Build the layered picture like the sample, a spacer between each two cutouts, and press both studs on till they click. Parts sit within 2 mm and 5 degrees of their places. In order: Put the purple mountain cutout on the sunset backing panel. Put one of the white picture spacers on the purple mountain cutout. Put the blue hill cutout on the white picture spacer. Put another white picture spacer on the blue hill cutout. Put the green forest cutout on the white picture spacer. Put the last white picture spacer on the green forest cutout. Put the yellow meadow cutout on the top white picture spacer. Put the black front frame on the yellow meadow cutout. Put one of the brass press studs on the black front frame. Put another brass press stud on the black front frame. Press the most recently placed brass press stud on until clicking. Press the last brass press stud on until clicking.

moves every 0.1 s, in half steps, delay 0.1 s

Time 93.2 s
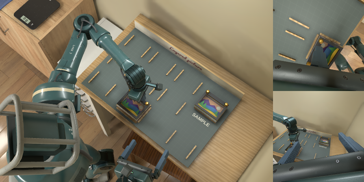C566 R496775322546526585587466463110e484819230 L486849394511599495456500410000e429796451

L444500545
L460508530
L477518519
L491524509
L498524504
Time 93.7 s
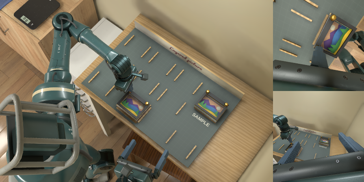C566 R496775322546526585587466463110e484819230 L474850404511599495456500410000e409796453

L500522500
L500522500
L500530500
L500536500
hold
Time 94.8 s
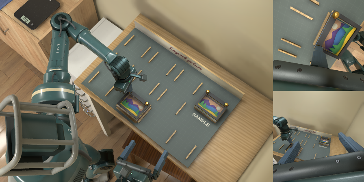C566 R496775321546526585587466463110e484819229 L473853405511599496456501410000e408796453

L509440481496500491540
L516432464491500480540
L524440454486500473540
L528450453486500473540
L524456458488500476540
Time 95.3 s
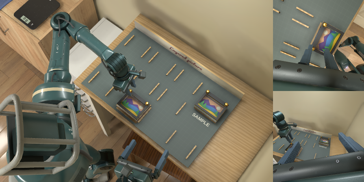C566 R496775322546526585587466463110e484819230 L477840398523597489456501410038e408795453

L520466469490500483540
L513478481492500489540
L507490490495500493540
L502498496499500498536
hold
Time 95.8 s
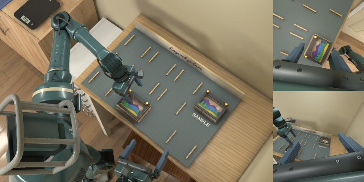C566 R496775322546526585587466463110e484819230 L481832391536591482456500410083e409795453

hold
hold
hold
hold
hold
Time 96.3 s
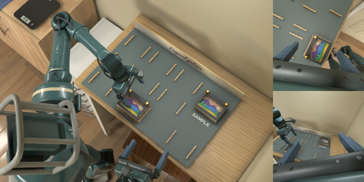C566 R496775322546526585587466463110e484819230 L481832391536591482456500410110e409795453

hold
hold
hold
hold
hold
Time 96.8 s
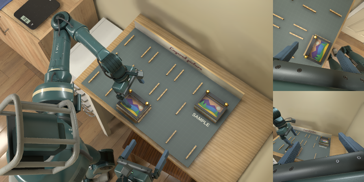C566 R496775322546526585587466463110e484819230 L481832391536592482456500410110e409795453

done
